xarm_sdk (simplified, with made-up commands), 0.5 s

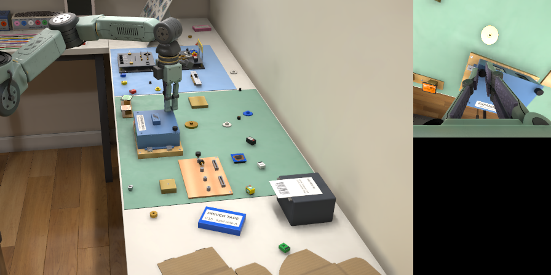R 733 111 871, 0 1 -100, 34 -94 -1, 13. Base. Camera 542 -1400 1578, 18 86 -48, 98 -19 2
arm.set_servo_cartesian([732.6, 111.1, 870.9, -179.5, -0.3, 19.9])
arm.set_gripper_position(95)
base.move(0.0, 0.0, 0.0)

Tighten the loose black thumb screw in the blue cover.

arm.set_servo_cartesian([732.8, 110.7, 870.9, -179.5, -0.3, -44.1])
arm.set_gripper_position(58)
base.move(0.0, -0.1, 0.0)
